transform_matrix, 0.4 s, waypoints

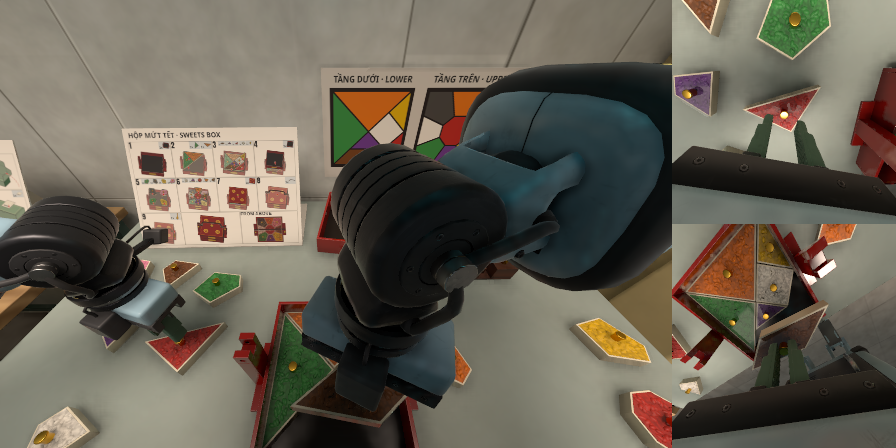R 284 -26 163, -15 6 -99, -39 -92 1, 13. L 378 276 79, 0 0 -100, -25 -97 0, 31. Base. Head 0 41. Camera 219 0 450, 75 0 -66, 0 -100 0
right matrix: 0.907 -0.394 -0.151 0.284 -0.390 -0.919 0.056 -0.026 -0.161 0.008 -0.987 0.163; gripper: 0.013
left matrix: 0.968 -0.252 0.002 0.378 -0.252 -0.968 0.004 0.276 0.001 -0.004 -1.000 0.079; gripper: 0.031
base: 0.000 0.000 0.000
head: 0.001 0.724

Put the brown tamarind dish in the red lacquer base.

right matrix: 0.955 -0.249 -0.160 0.268 -0.245 -0.969 0.042 0.022 -0.165 -0.001 -0.986 0.092; gripper: 0.000
left matrix: 0.968 -0.251 0.004 0.378 -0.251 -0.968 0.003 0.275 0.003 -0.004 -1.000 0.079
